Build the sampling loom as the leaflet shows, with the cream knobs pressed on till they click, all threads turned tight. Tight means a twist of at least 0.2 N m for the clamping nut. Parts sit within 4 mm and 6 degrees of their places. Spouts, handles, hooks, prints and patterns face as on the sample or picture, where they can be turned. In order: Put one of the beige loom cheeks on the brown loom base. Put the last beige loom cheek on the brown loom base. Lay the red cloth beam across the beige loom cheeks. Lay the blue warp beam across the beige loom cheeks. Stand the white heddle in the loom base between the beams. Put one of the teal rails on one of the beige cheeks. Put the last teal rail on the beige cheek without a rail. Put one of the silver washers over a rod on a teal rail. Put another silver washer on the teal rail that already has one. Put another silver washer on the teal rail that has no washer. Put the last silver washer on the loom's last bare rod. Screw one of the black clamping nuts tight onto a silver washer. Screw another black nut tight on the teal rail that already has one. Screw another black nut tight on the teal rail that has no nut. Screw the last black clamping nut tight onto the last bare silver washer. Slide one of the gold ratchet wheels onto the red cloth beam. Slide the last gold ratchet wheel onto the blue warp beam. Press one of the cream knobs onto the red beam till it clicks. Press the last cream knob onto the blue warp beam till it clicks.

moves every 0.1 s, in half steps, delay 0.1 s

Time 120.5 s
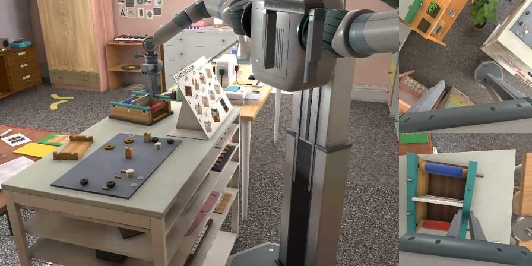C523 R437657749500600501549500587021e509544744 L547557460500600500455500589128e617529432

hold
hold
R504502499498500505500
R504508501496500508500
R504508499499500509500
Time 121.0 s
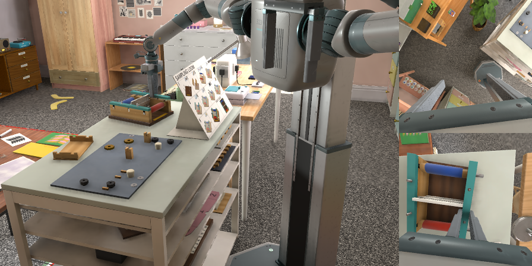C523 R437657749498600500549501587021e510544744 L547557460500600500455500589128e617529432

R502510499506500504500
R502510499510500499500
R502510499511500494500
R502510499507500491500
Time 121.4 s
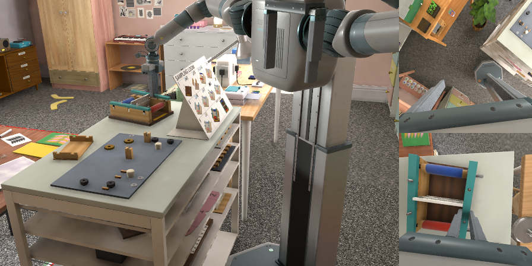C523 R437656749497600502549499587021e511543745 L547557460500600500455500589128e617529432

R502508499503500490500
R502498499499500490500
R502494499493500492500
R502494499490500497500
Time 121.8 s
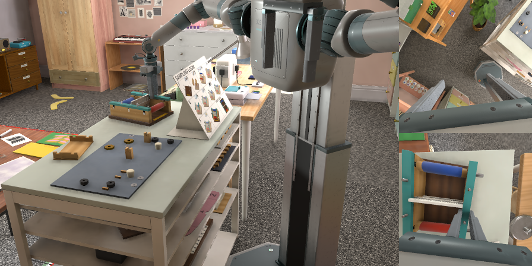C523 R437658749502600504549495587021e508544744 L547557460500600500455500589128e617529432

R502494499487500500500
R502496499489500504500
R502498499490500508500
R502500499493500511500
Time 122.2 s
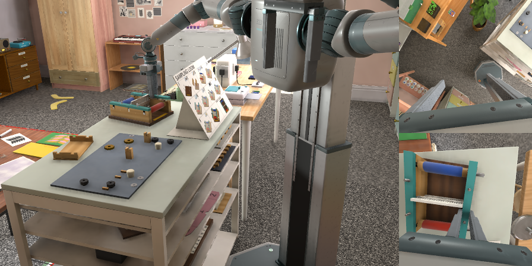C523 R437658749503600498549500587021e507545744 L547557460500600500455500589128e617529432

R504500499496502512500
R504498499499502511500
R504498499505500507500
R502498499506500500500
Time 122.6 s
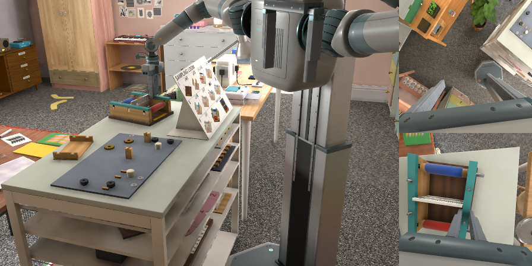C523 R437658749497600496550505587021e510544745 L547557460500600500455500589128e617529432

R502496499509500495500
R502496499506500492500
R502496499
R502498499501500497500
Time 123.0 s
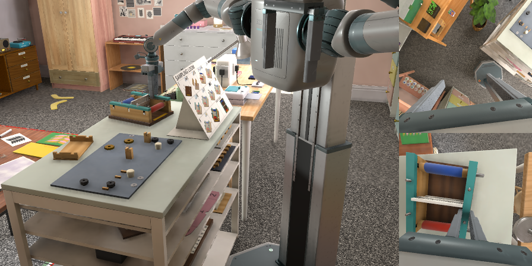C523 R437658749499600500549501587021e509544744 L547557460500600500455500589128e617529432

hold
hold
hold
hold
R504498499
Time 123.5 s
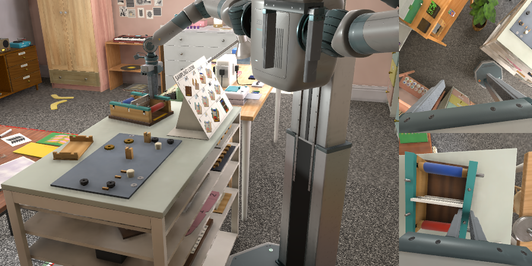C523 R437658749500600500549500587021e508544744 L547557460500600500455500589128e617529432

hold
hold
R503496497
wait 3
R503498497
R504502499
R504504499
R504506499
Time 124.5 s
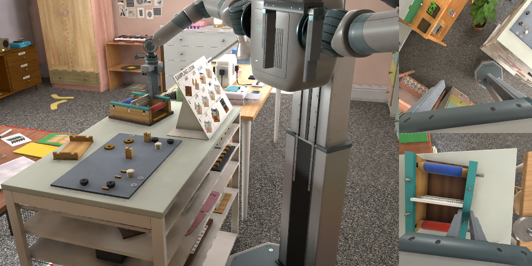C523 R437658749500600500549500587021e508544744 L547557460500600500455500589128e617529432

R503506497
hold
hold
hold
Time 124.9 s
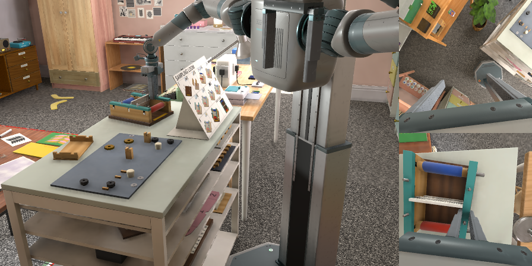C523 R437659749500600500549500587021e508544744 L547557460500600500455500589128e617529432

hold
R503498497500500500513
hold
R502498499
hold
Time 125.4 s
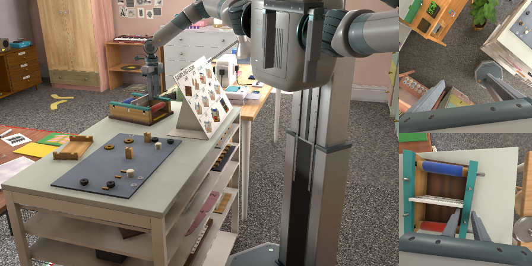C523 R437659748500600500549500587034e508544744 L547557460500600500455500589128e617529432

hold
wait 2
R502476499
R503452497
R504420486e536486511
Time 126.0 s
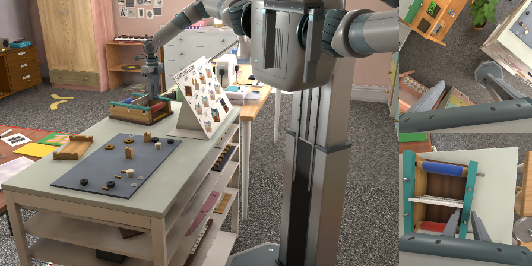C523 R437659748500600500549500587034e508544744 L547557460500600500455500589128e617529432

R503404467e544484512
R504418431
R504444395
R503474363
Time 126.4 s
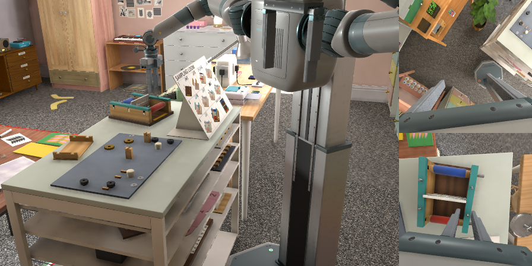C523 R437647745499600500550500587034e514542746 L547557460500600500455500589128e617529432

R505494350
R505504344497502499500
R507508343
R508508345
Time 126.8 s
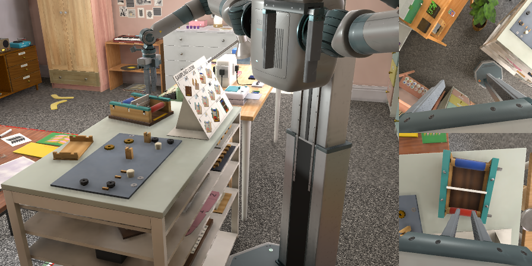C523 R437644723499600501550500587034e512541745 L547557460500600500455500589128e617529432

R506508346
R506510346
R505510344500500500500
R505510344
